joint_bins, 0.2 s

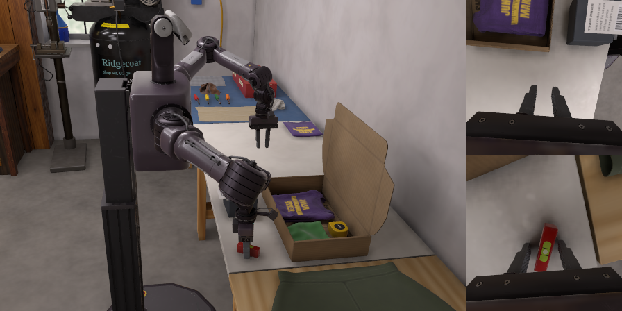R joints 87 62 -121 130 -63 -26 166, 310 -232 15, 7 -2 -100, -23 -97 0, 48. L joints 122 52 -123 113 -69 19 59, 453 212 192, 1 -13 -99, -100 0 -1, 26. Torso joints 736. Base. Camera 47 -1327 902, 16 89 -43, 99 -16 4

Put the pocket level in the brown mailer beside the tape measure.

128 127 128 127 128 128 128 92 128 128 128 128 128 128 128 60 128 128 128 128
